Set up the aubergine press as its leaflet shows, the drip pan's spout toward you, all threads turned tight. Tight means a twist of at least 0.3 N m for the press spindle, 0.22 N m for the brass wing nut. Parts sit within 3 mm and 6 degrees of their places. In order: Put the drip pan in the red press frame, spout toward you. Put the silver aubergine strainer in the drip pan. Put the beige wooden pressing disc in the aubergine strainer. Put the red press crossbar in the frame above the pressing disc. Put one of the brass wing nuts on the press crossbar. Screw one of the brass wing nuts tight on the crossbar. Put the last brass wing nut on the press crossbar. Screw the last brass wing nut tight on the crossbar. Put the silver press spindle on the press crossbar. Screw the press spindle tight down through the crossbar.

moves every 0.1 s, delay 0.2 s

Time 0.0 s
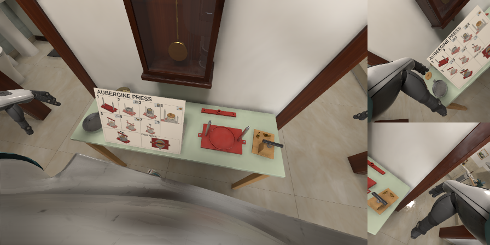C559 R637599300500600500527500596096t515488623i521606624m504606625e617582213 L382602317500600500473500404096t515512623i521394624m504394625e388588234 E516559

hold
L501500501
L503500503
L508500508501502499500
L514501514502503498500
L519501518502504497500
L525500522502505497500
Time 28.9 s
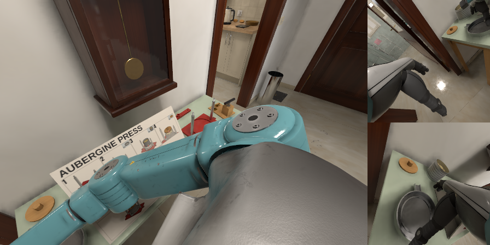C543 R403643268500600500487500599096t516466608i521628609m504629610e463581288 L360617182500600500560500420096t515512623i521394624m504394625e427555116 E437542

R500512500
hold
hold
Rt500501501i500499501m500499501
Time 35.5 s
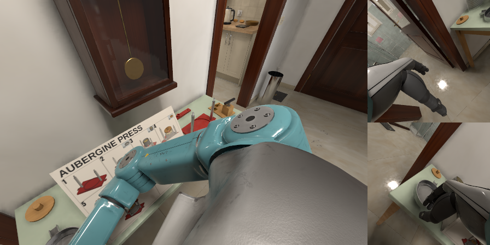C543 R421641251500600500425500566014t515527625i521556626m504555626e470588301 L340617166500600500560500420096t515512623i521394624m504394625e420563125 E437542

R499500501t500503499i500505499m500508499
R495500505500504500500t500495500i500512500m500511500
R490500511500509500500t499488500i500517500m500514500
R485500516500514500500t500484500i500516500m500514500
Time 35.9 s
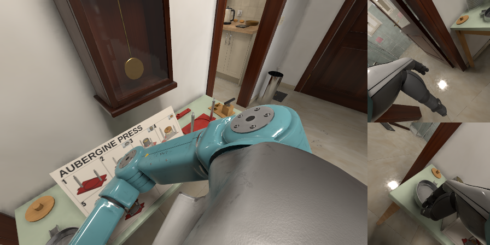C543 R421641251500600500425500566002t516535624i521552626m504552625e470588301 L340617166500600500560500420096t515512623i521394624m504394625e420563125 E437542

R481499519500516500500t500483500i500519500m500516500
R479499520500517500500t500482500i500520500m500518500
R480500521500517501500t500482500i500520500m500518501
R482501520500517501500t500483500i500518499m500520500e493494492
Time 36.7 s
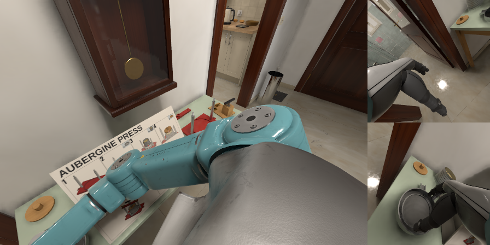C543 R407642265500600500459500591087t515496625i521600625m504597626e466585296 L340617166500600500560500420096t515512623i521394624m504394625e420563125 E437542

R500504500500500500500t499483490i500519487m500518488
Rt500487490i500513490m500512491
Ri500508493m500509493
Rt500496496
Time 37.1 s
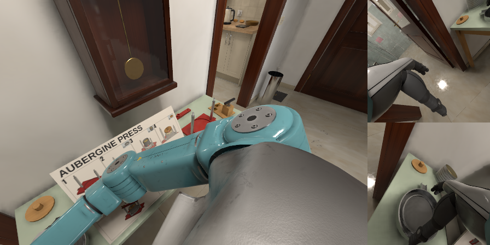C543 R405646267500600501462499593096t515475616i521620616m504620617e466585294 L340617166500600500560500420096t515512623i521394624m504394625e420563125 E437542

Rt500498498
hold
hold
R501504499
R502508498500501500500
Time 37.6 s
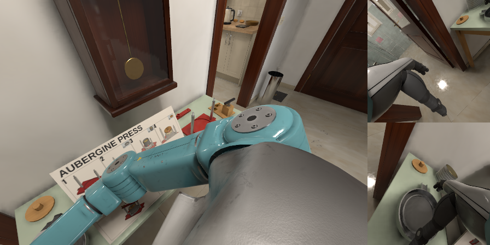C543 R405646267500600500462500593096t515466608i521627609m504628610e466585294 L340617166500600500560500420096t515512623i521394624m504394625e420563125 E437542

R502510498
R501509499
hold
hold
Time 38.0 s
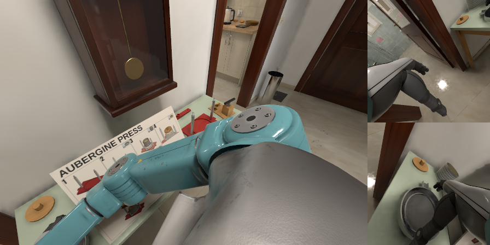C543 R406649266500600500463500593096t515466608i521627609m504628610e466586293 L340617166500600500560500420096t515512623i521394624m504394625e420563125 E437542

hold
Rt500505505i500496504m500495505
hold
Ri500496504m500494504
Rt500503502i500495504m500493504
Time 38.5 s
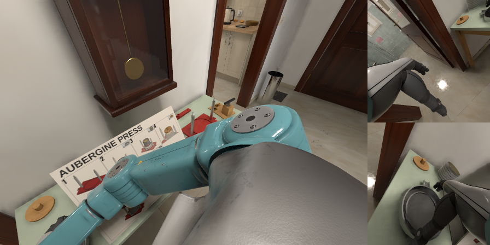C543 R406650266500600500463500593096t515467609i521627610m504627611e467586292 L340617166500600500560500420096t515512623i521394624m504394625e420563125 E437542

Ri500494504m500494504
Rt500502501i500494504m500495503
R500501500t500502501i500495503m500496503
Rt500503502i500499501m501500500
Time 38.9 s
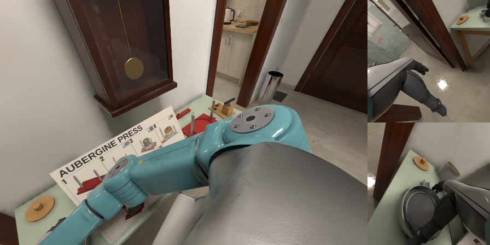C543 R406650266500600500463500593096t515472614i521620615m504619617e467586292 L340617166500600500560500420096t515512623i521394624m504394625e420563125 E437542

Rt500501500
Rt500504502i500496502m500498500
Rt500508503i500491503m499495501
Rt500510505i500489504m499493502
hold
Rt500512505i500489505m500493503
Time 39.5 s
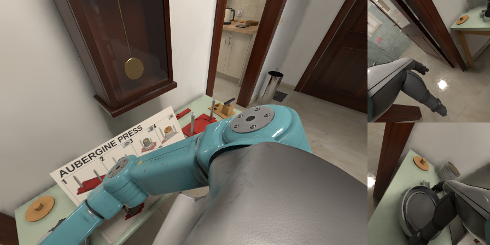C543 R406650266500600500463500593096t515475615i521617617m504617618e467586292 L340617166500600500560500420096t515512623i521394624m504394625e420563125 E437542

hold
Rt500511504
hold
Re502504498
R499501500e508511495
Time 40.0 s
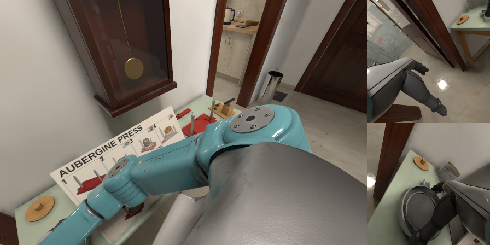C543 R406650266500600500463500593096t515476616i521617618m504617620e467586292 L340617166500600500560500420096t515512623i521394624m504394625e420563125 E437542

Re512516492
Re513517490
Re514517489
R501494500500499500500
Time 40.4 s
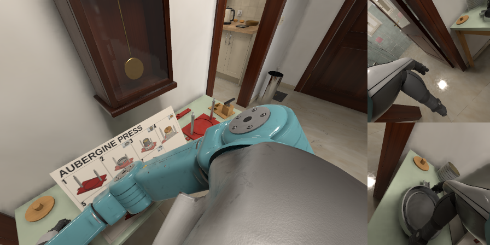C543 R406650266500600500463500593096t516476616i521617618m504617620e469590290 L340617166500600500560500420096t515512623i521394624m504394625e420563125 E437542

R502481499500498500500e499497508
R507475493500491501500e495490520
R517480483500480500500t499509504i500488505m500492502e501495525
R525490477500471499500e507502525
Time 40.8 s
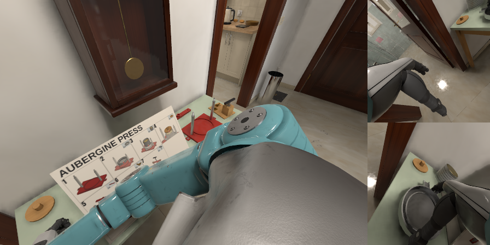C543 R406645266500600500460500592096t516476616i521617618m504617620e472593289 L340617166500600500560500420096t515512623i521394624m504394625e420563125 E437542

R527497475500468500500e510504523
R526499475500468500500e509503520
R526499474500468499500e507501518
R526499476500468499500e506498519
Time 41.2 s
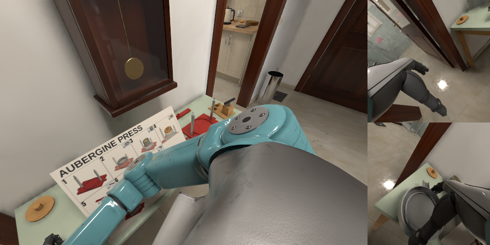C543 R415641257499600500431499572096t516476616i521616618m504616620e474593300 L340617166500600500560500420096t515512623i521394624m504394625e420563125 E437542

R526498481500468500500e505495522
R525496489500469500500e506492527
R524495497499469499500e508488532
R523492506499468499500e510482539
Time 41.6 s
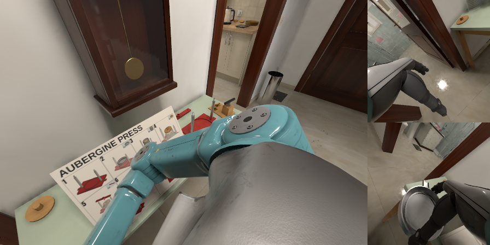C543 R428641247499600501404499527096t516476617i521616618m504616620e477592308 L340617166500600500560500420096t515512623i521394624m504394625e420563125 E437542

R523490514500468500500t498509503e513476545
R522489521500468500500e516471547
R521488525500468499500e519465547
R521487527499468499500e521461544
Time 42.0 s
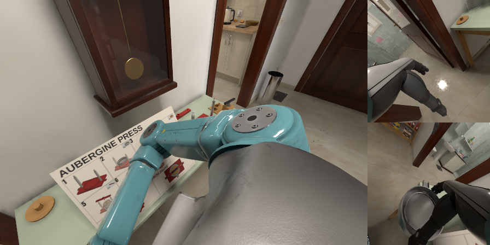C543 R437638249499600500401499486096t516476617i521616618m504616620e481585324 L340617166500600500560500420096t515512623i521394624m504394625e420563125 E437542

R521486528499468499500e521456540
R521487528500468499500e519452533
R520487528500468500500e515447526
R520487527499469500500
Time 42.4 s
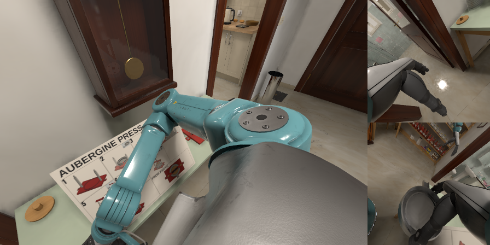C543 R446633260500600500419500442096t515476617i521617618m504616620e490569342 L340617166500600500560500420096t515512623i521394624m504394625e420563125 E437542

R519487526499471499500
R517488524500473499500
R513489522501477500500e497453498
R510491520501481500500e511484504
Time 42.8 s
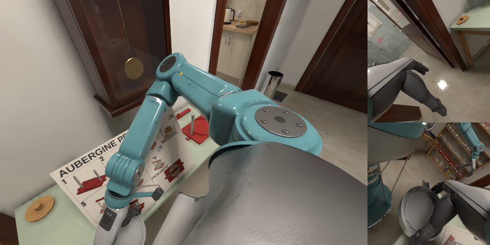C543 R456628271500600499453499412096t515476617i521617618m504616620e494547350 L340617166500600500560500420096t515512623i521394624m504394625e420563125 E437542

R511492519500480499500e523509511
R516490522500475499500e530519513
R520488525500470500500e529516511
R521487527500468500500t500508503i500487505e519504506
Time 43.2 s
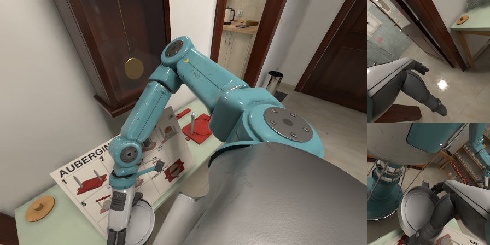C543 R462624280500600500488500401096t515476617i521617618m504616620e498537352 L340617166500600500560500420096t515512623i521394624m504394625e420563125 E437542

R521487527500468500500
R519487526500470500500
R518489525501472500500
R514492520501478499500
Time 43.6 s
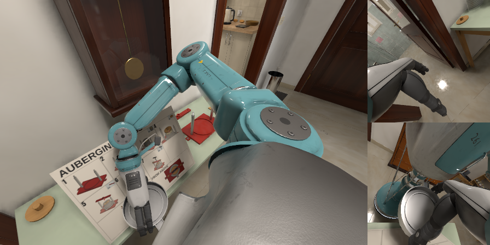C543 R471619290500600499528499404096t516476617i521616618m504616620e508541356 L340617166500600500560500420096t515512623i521394624m504394625e420563125 E437542

R509494514501484499500
R504497508501492500500
R501499503501497500500t498507502
hold
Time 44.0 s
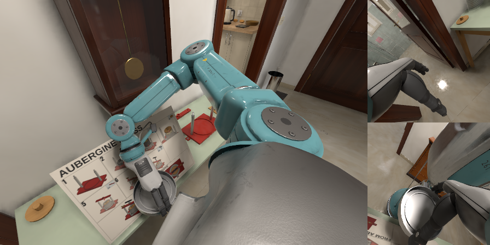C543 R477615299500600499559499419096t516476617i522616618m504616620e511540356 L340617166500600500560500420096t515512623i521394624m504394625e420563125 E437542

hold
hold
B500495497
B500485493
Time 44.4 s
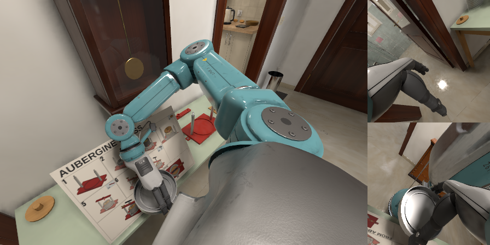C543 R477615299500600499560499420096t516476617i522617618m504617620e511540356 L340617166500600500560500420096t515512623i521394624m504394625e420563125 E437542

B500474488
B499464483
B498455478
B498448475
